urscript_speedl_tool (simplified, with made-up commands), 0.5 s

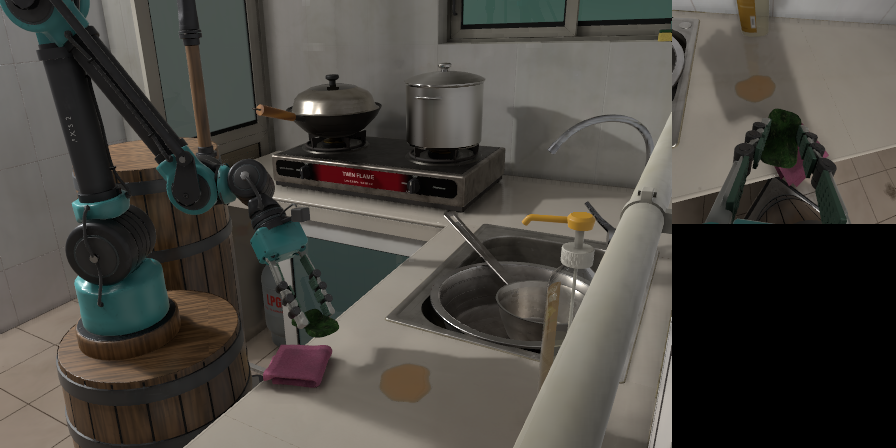R -63 474 848, 41 73 -55, -80 0 -59, 40. Camera 744, -2 35 94, 100 5 0

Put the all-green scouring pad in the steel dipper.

speedl(in_tool([0.007, -0.012, -0.001, 0.01, 0.02, -0.02]), a=5)
rq_move(167)
